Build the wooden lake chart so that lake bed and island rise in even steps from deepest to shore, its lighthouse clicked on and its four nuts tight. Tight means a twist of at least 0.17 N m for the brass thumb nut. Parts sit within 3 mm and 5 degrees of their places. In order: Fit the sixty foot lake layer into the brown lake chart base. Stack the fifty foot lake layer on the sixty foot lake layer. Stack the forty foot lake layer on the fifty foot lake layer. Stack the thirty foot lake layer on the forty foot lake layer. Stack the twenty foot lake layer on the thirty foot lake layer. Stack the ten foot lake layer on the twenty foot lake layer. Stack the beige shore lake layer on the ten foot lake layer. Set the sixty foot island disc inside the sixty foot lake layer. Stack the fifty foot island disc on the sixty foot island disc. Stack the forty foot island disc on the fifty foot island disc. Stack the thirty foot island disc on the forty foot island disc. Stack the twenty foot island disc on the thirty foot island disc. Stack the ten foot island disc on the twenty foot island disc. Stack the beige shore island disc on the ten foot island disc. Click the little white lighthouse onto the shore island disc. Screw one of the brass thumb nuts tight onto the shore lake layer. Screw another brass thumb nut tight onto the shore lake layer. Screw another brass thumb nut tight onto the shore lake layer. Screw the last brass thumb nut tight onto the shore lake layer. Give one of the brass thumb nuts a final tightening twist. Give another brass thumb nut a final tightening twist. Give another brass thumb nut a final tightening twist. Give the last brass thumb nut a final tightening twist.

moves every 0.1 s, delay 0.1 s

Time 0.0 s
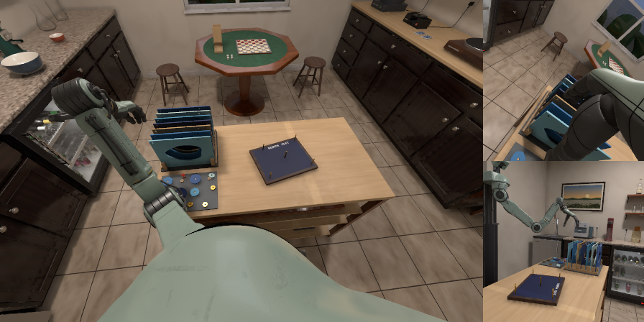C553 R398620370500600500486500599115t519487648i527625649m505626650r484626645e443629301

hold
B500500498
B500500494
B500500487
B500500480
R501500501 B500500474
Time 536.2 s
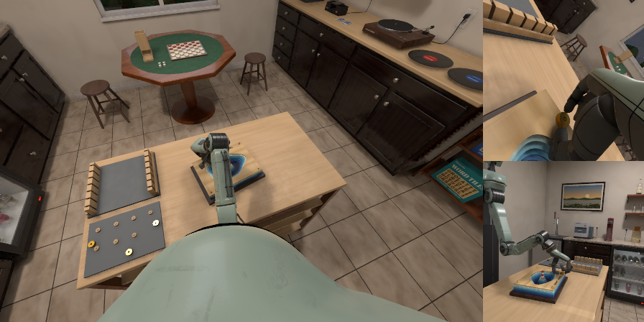C553 R453684388506599514422496562016t522531629i523581630m508552589r486548579e490656285

hold
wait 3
R500498500
R500496500
R499492498
R496489494
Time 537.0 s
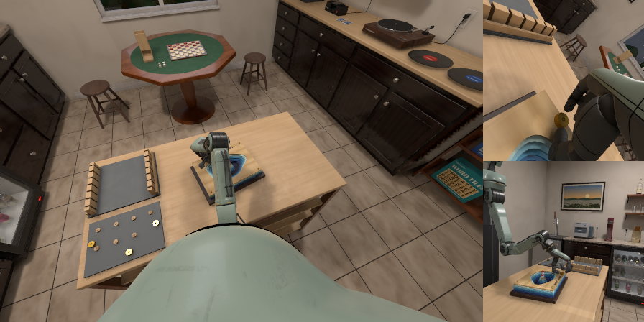C553 R453682388506599514422496562019t522530629i523583631m508552589r486548579e490656285

R491488485
R485490475499500500500
R480495465498500501500
R476500459498500501500
R474503457498499501500
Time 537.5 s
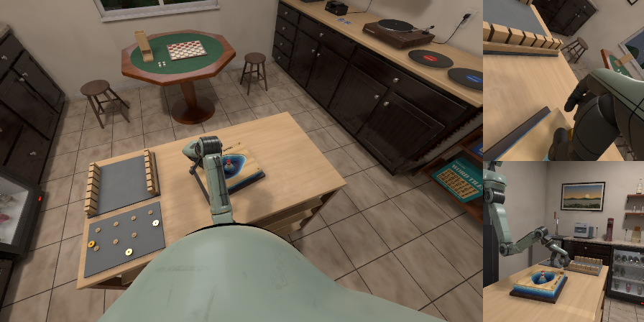C553 R446678375505599513422496562019t522530629i523583631m508552589r486548579e488659279

R473503456498499501500
R473504455497500501500
R473504455
R474504456498499501500
R474504456497499501500
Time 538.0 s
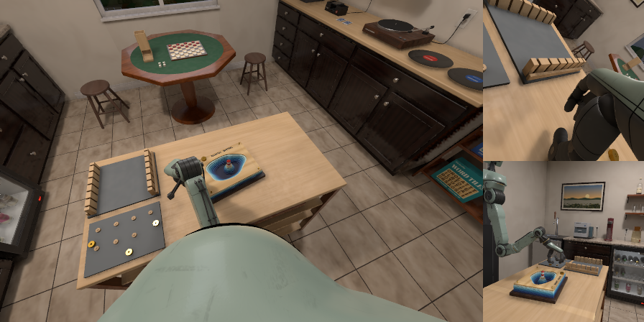C553 R431680350504599510421497562019t522530629i523583631m508552589r486548579e488663263

R473504455497500501500
R473504455498500501500
R474504455498499501500
R474504456497499501500
R473504456497500501500
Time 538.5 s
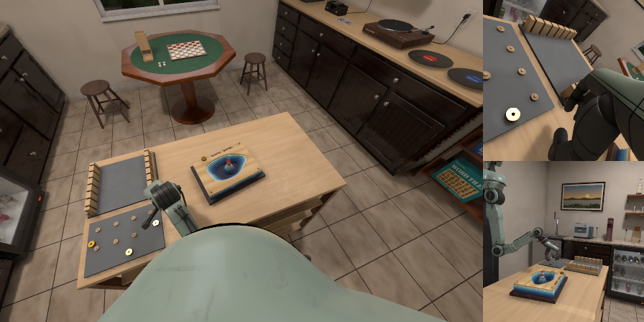C553 R416682325503600506421498561019t522530629i523583631m508552589r486548579e490665251

R473505455497500501500
R473505456
R474505456498499501500
R475505457497499502500
R476506460
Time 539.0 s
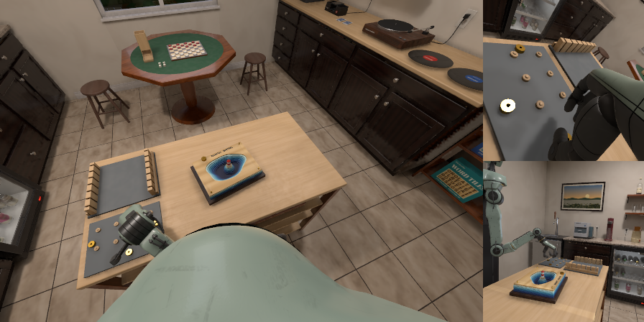C553 R401684301502600503421500561019t522530629i523583631m508552589r486548579e493666245

R480506467498500501500
R485505476
R492504487
R497503495
R499502498
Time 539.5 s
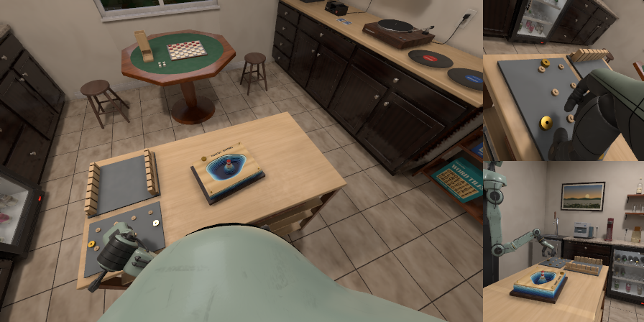C553 R392687287500600501421500561019t522530629i523583631m508552589r486548579e492666244

hold
hold
hold
R499503499
R498508497
R496513495
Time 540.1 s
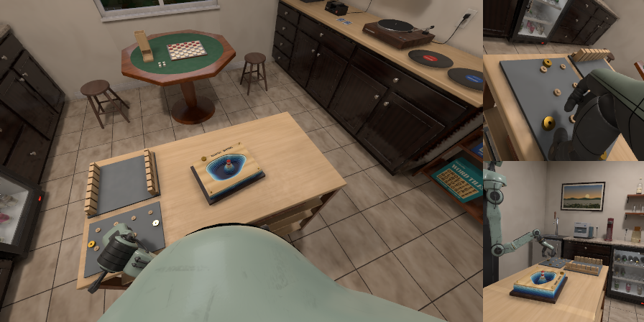C553 R392689286500600500421500561019t522530629i523583631m508552589r486548579e492666244

R496516494
R498516496499499500500
R499514498
R500509500
R500505500
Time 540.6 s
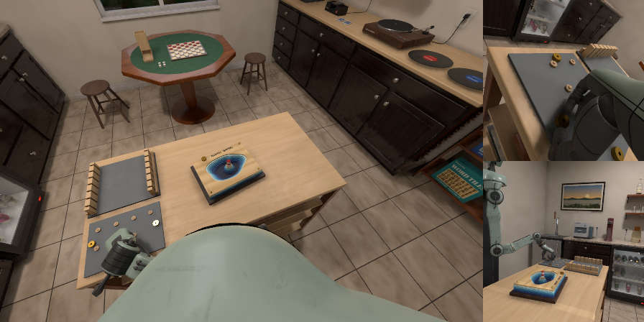C553 R390697284501600499420501561019t522530629i523583631m508552589r486548579e494666244

R500502500
hold
hold
Rt500504500i500497501
Rt500505500i500496501
Ri500495501
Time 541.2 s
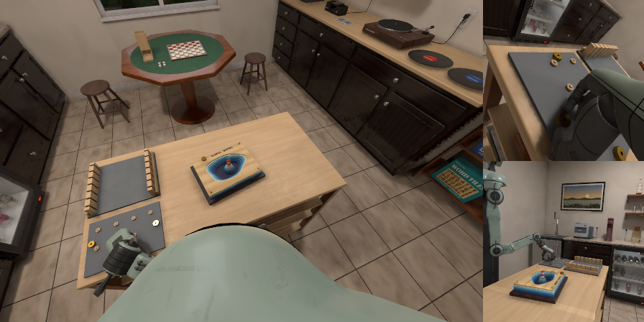C553 R390697284500600500420500561016t522531629i523582630m508552589r486548579e495666243

R500502499500500500500i500495500
Ri500495500
R501501500t500502500i500495500
R501501500t500503499i500500501
Rt500501498i500499499
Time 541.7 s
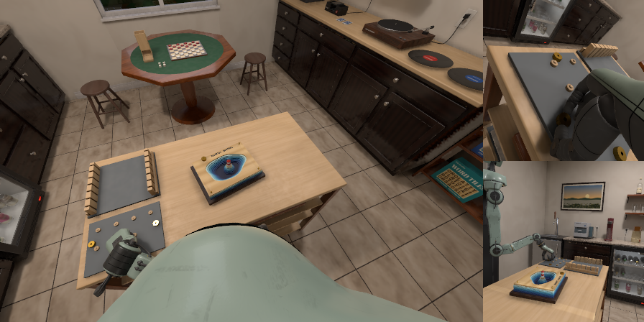C553 R390697284500600500420500561009t522535629i524575630m508552589r486548579e495666243

Rt501503498i501496498m500500497r500501497
Rt501505497i501493497m500500496r500500496
R500500500t501505498i501494498
R500498500t501506498i501493498m500500496r500500497
R500495501m500500496r500500497
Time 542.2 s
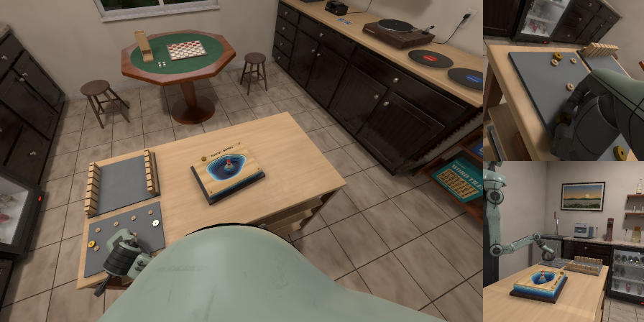C553 R390697284500600500420500561008t522536628i524574630m508552585r486548576e495666243

R501491502m500500496r500500497
R504488508t500506498m500500496r500501497
R509487517500499500500m500500496r500501497
R515488528500498500500
R520489538500497500500m500501497r500501497
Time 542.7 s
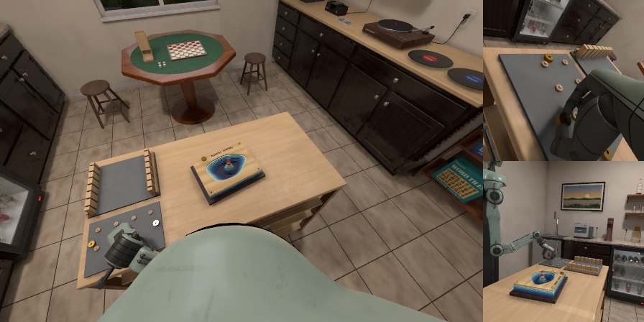C553 R393692290500600500420500560008t522536628i524574630m508552578r486549571e494666244

R524491545500497500500
R525492547501497500500
R525492548501496500500m500501499r500502499
R525492548501496500500
R526492548501497500500
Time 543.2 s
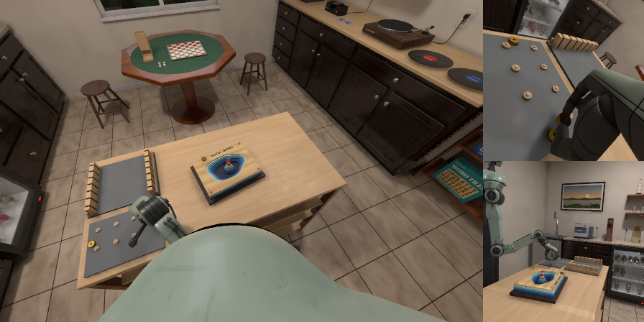C553 R407687315499600500416499554008t522536628i524574630m508554576r486551568e492666247

R526492548501497500500
R526493547500497500500
R527493547500497500500
R529494546501496500500
R531495544501496499500
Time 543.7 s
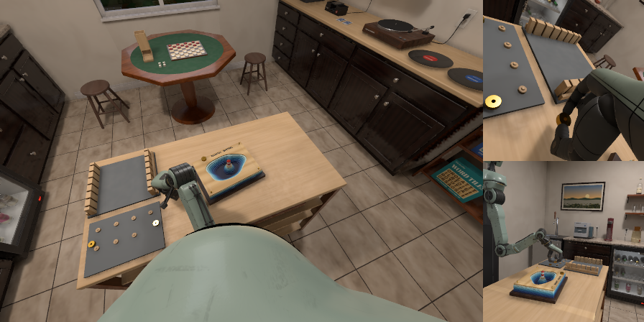C553 R422683341498600500412498548009t522536628i524574630m508554576r486552568e487664260

R532495544501497500500
R532495544500497500500
R533495543500496500500
R534495542501496500500
R536495541501496500500
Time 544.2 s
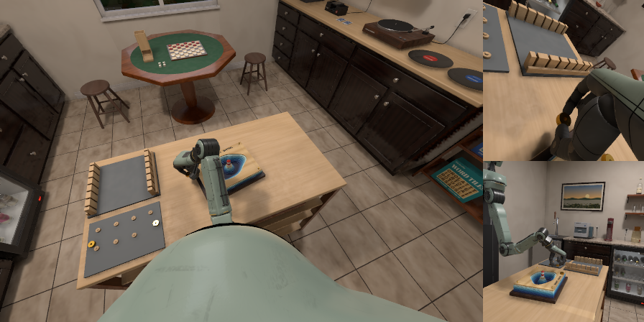C553 R440680365497600500409497541009t522536628i524574630m508554576r486552568e488659278

R537495540501496500500
R538495539501496500500
R538495538500496500500
R539495537500496500500
R541497537501496500500
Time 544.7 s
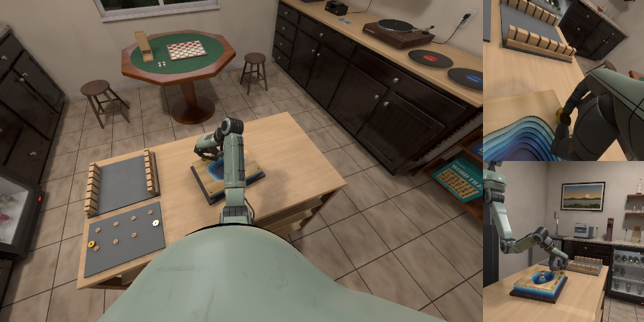C553 R461678387496600500406497533009t522536628i524574630m508554576r486552568e495650298

R543499535501496499500
R543499533501496500500
R541500530501496500500
R538501527501497500500
R534501524501497500500
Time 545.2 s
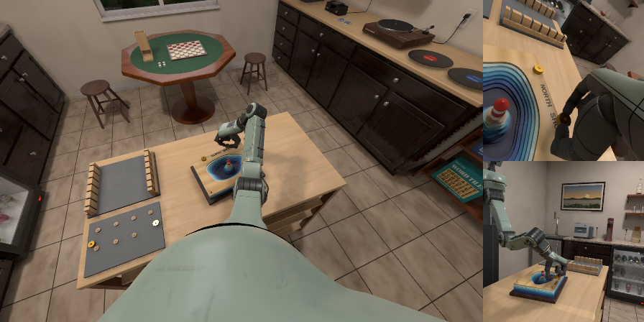C553 R484678405496600500403496526009t522536628i524574630m508554576r486552568e505635316

R529501521501497499500
R523502517500498499500
R514503510
R506502504
R502501501501500500500
